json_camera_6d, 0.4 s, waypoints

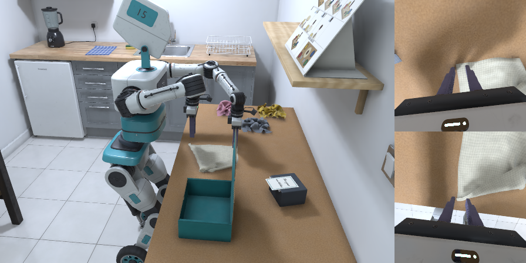R -25 9 1683, -1 88 47, -11 46 -88, 33. L 199 65 1695, -1 88 47, -10 47 -88, 33. Base. Camera 1673, 0 -88 -47
{"right": {"position": [-0.025, 0.009, 1.683], "rotation": [0.994, 0.056, -0.091, -0.106, 0.464, -0.880], "gripper": 0.033}, "left": {"position": [0.199, 0.065, 1.695], "rotation": [0.995, 0.055, -0.088, -0.104, 0.466, -0.879], "gripper": 0.033}, "base": [0.000, 0.000, 0.000]}

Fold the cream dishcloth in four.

{"right": {"position": [-0.014, 0.013, 1.684], "rotation": [0.994, 0.055, -0.091, -0.106, 0.464, -0.880], "gripper": 0.033}, "left": {"position": [0.200, 0.077, 1.701], "rotation": [0.995, 0.054, -0.089, -0.104, 0.465, -0.879], "gripper": 0.033}, "base": [0.000, 0.000, 0.000]}
